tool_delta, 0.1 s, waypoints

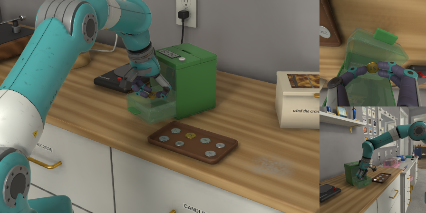R -28 523 1182, 18 94 30, -86 1 51, 19, tips 0 -18 108, 10 15 109, -10 16 110. Camera 574, -1 42 91, 100 2 0

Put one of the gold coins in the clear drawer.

R506501528500499500485t500504498i500497499m500496498
